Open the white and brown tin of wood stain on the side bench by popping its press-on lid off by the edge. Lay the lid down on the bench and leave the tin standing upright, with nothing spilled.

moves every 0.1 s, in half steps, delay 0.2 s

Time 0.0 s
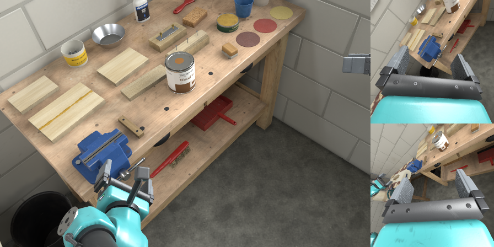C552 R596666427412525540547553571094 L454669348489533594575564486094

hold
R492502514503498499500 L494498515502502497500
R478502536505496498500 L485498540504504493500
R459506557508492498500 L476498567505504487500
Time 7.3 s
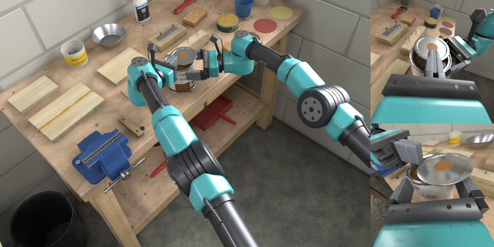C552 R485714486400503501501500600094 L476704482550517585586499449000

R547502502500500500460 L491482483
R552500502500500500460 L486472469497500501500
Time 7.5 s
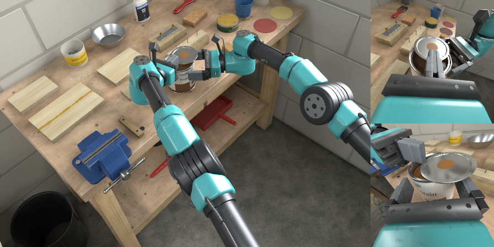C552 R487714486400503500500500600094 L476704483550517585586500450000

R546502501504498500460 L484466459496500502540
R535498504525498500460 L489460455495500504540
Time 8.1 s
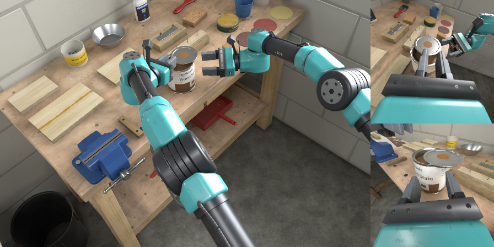C552 R499714487400503500500473596051 L473693470549523584587500450023

R499484513611496503500 L498464455490500506540
R499484511606498503500 L498462455491500504540
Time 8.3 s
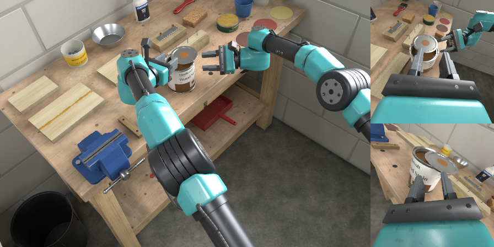C552 R499712488400502500499438579033 L473689465549526583586500450041

R499486511597498504500 L498464455491500504539
R500490509572498502500 L498468462493500505500
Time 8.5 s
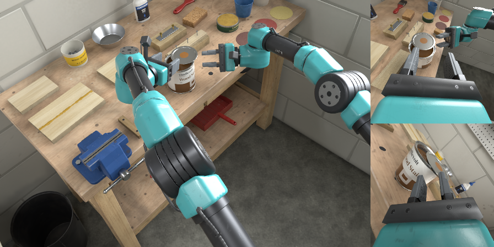C552 R499710490400501500499411546030 L473685460548530582586500450059

R502494505546498501500 L498476471494502503500
R501494503522500501500 L500486484
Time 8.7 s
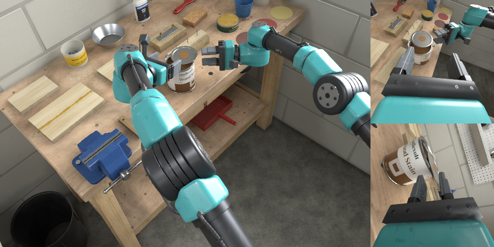C552 R499709491400500499500402521030 L472682457547532582587500450073

R500500500
R500500500500500500500
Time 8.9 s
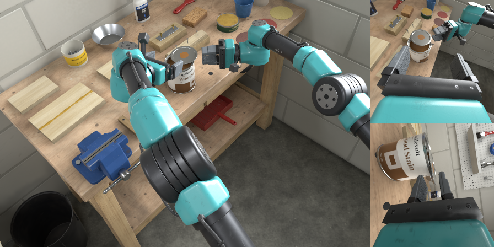C552 R499708491400500499500400500030 L472679453547535581586500449094

L500500500
hold
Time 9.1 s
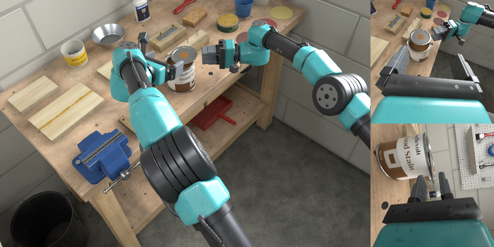C552 R499708491400500499500400499030 L472679453548535580586500449094

hold
R492500502498504499500
R482500504497508501490
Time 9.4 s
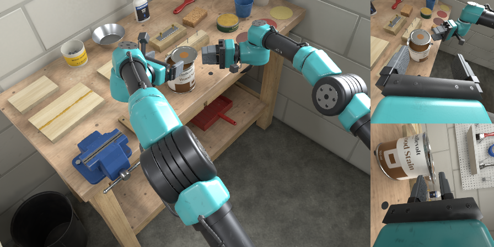C552 R499708491400500499500400499030 L472679453548535580586500449094

R476498505
R476500505500502500483
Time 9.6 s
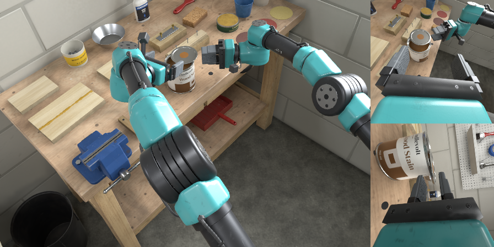C552 R499708492400501500499400500030 L472679453548535580586500449094

R480500503
R485498503
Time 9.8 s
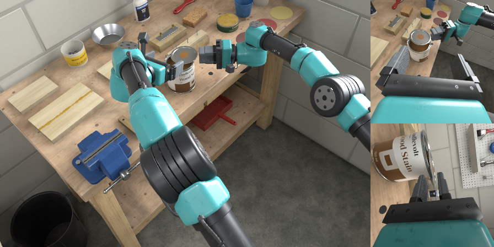C552 R496708492400500502500400500020 L472679453548535580586500449094

R492500502
hold
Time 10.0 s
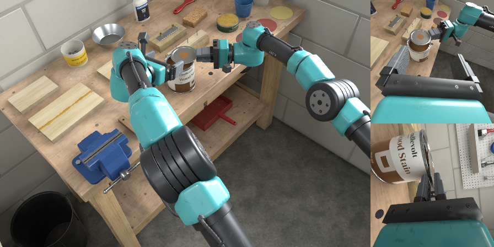C552 R494708492400500503500400500012 L472679453548535580586500449094

R502500501500500500488
hold
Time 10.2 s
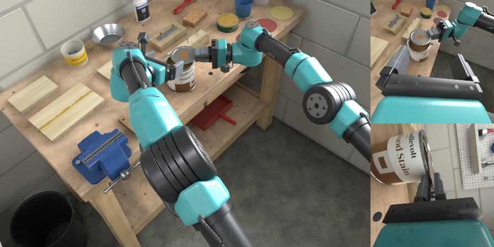C552 R493708493400500503500400500012 L472679453548535580586500449094

R500500500
hold
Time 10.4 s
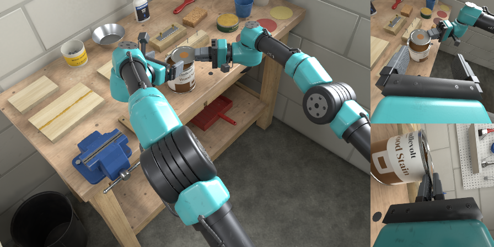C552 R493708493400500503500400500003 L472679453548535580586500449094

hold
R500494500
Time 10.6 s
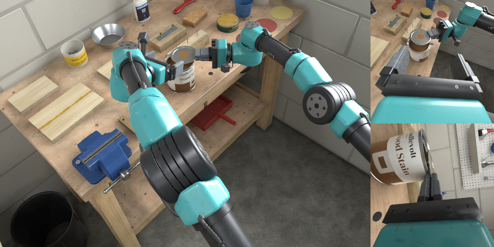C552 R493708493400500503500400500002 L472679453548535580586500449094

R500488500
R500478500
R500472500
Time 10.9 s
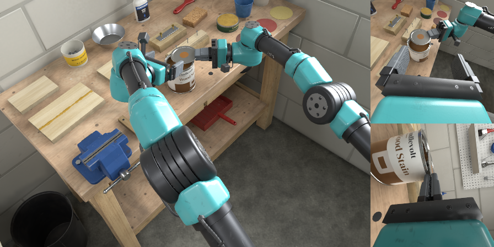C552 R493707493400500503500400500002 L472679453548535580586500449094

R500476500
hold
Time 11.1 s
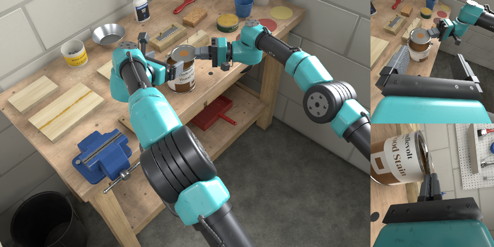C552 R493705493400500503500400500002 L472679453548535580586500449094

hold
R533500523499508493500
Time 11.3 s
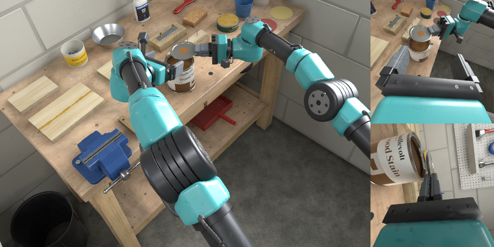C552 R493702493400500503500400500002 L472679453548535580586500449094

R565498548499514486500
R579500556499516481500
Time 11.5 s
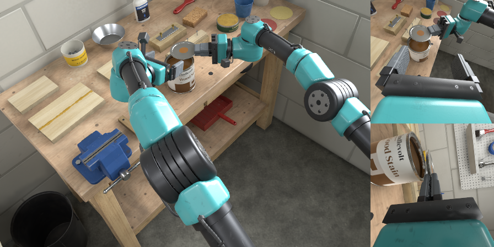C552 R493702493400500503500400500002 L472679453548535580586500449094

R566512549498518478500
R547528536496518475500
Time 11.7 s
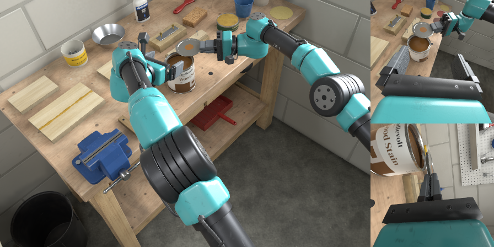C552 R500702498400505508495400501002 L472679453548535580586500449094

R520548521494514469500
R501558510493512468500 L500500500
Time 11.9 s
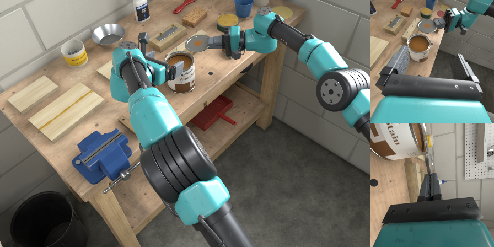C552 R508703503402513514487401502002 L472679453548535580586500449094

R497562505492512466500
R496564502492512466500
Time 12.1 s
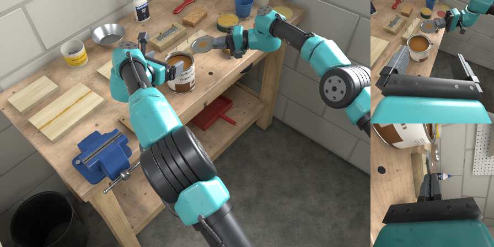C552 R510708506405524519476403505002 L472679453548535580586500449094

R496558502493510471500
R496544502496508482500
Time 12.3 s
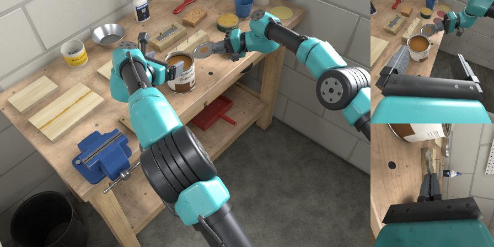C552 R510715507410537522465407510002 L472679453548535580586500449094

R497528501
R498518499
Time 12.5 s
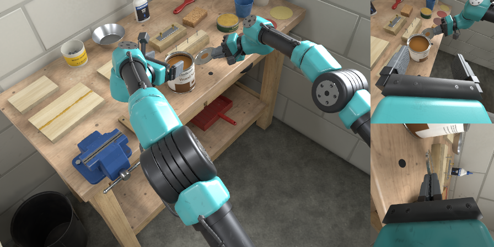C552 R510721507415547525455412514002 L472679453548535580586500449094

R500512500
R500504500
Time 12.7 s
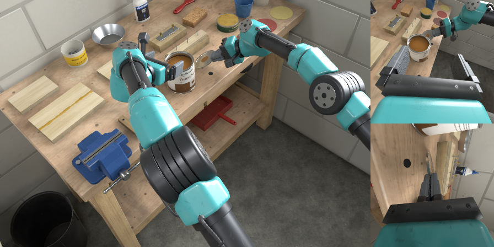C552 R510724507417550526453413515002 L472679452548535580586500449094

hold
hold
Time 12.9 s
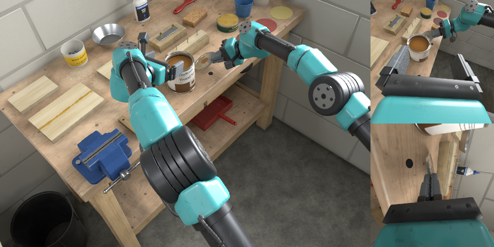C552 R510726507417550526453413515002 L472679452548535580586500449094

R498502499500500500540
R498502499500500500540
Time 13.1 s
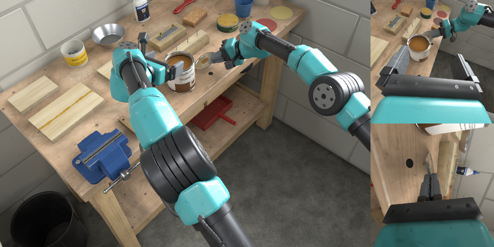C552 R510726507417549526453413515002 L472679452548535580586500449094

R500502500499500497540
R500500500499500497540
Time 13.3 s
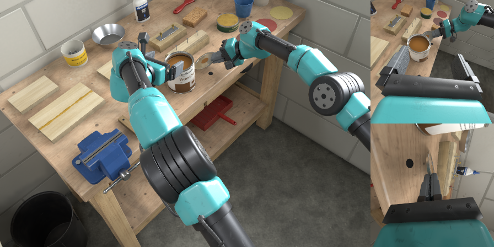C552 R510726507417549526453413515002 L472679452548535580586500449094

R500498500500500500540
R500498500500500500540
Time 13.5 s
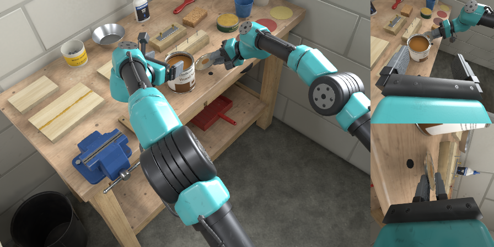C552 R510726507417550526452413515020 L472679452548535580586500449094

R500500500500500500536
hold
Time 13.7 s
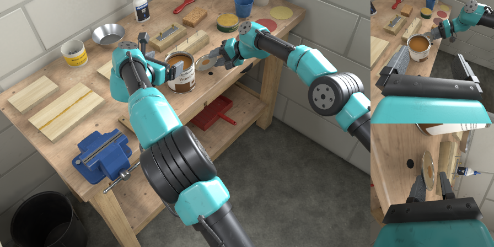C552 R510726507417550526452413515038 L472679452548535580586500449094

hold
hold
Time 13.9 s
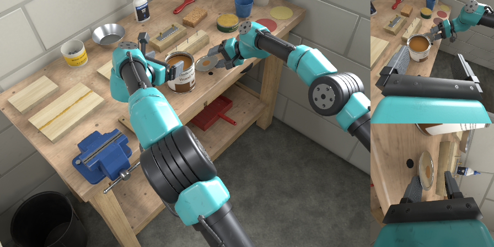C552 R510726507417550526452413515056 L472679452548535580586500449094

R502500501
R507500499
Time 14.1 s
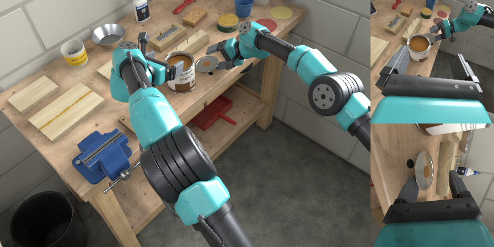C552 R510726507417550526452413515074 L472679452548535580586500449094

R512500495
R515500494
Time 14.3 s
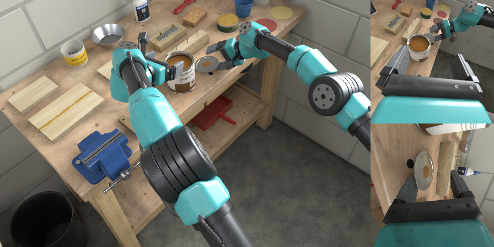C552 R510726507417550526452413515074 L472679452548535580586500449094

R516498495
R519498495
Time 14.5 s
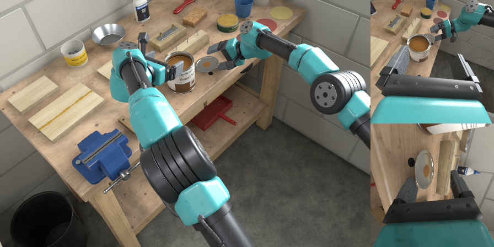C552 R511726507417550526452413515074 L472679452548535580586500449094

R519498495
R519482495
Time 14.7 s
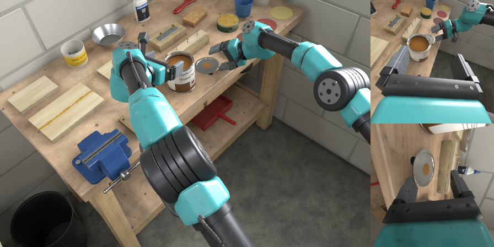C552 R513726506417550526452413515074 L472679452548535580586500449094

R520464493500500500520
R525442489
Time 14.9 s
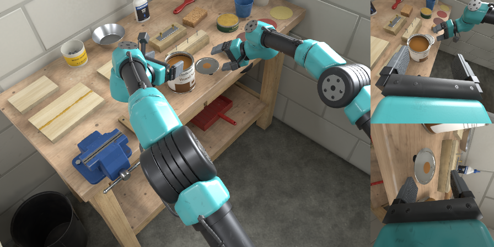C552 R515726506417550526452413515074 L472679452548535580586500449094

R527430485501498503500
R527420481
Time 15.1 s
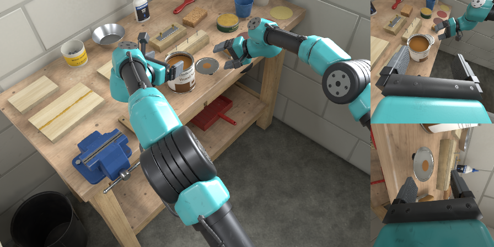C552 R517722505417550526453413515078 L472679452548535580586500449094

R526422478500500504500
R524420477502500505500
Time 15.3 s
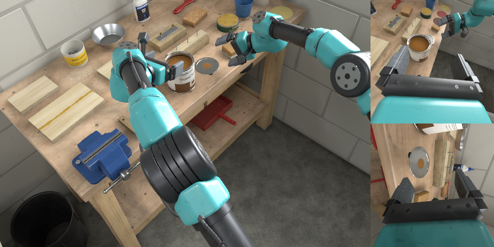C552 R520714503417549526453413514094 L472679452548535580586500449094

R523426479502500505500
R518438480
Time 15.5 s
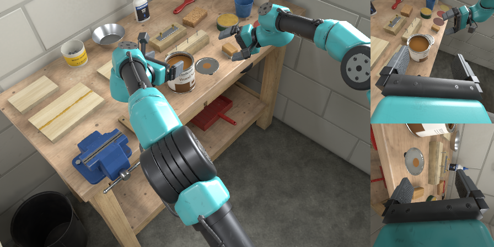C552 R523705501416547526455412514094 L472679452548535580586500449094

R514454487501498503500
R507474492
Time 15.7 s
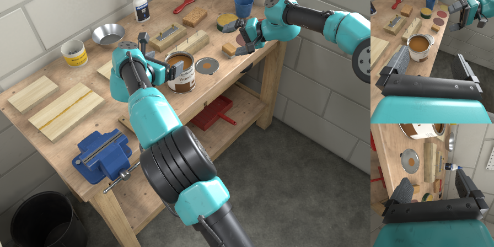C552 R525697498415545527457411513094 L472679452548535580586500449094

hold
hold
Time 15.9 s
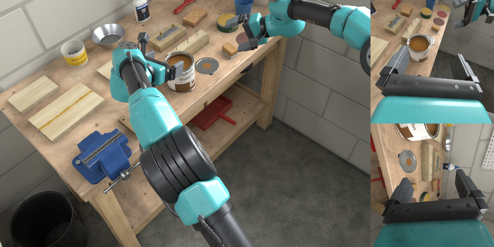C552 R527692496414544526457410513094 L472679452548535580586500449094

hold
hold
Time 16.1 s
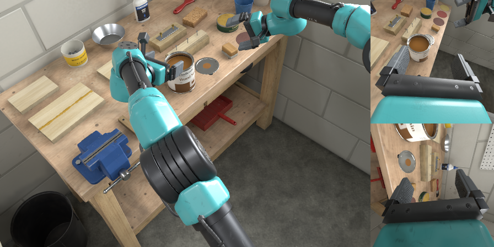C552 R527691496414544526458410513094 L472679452548535580586500449094

hold
hold
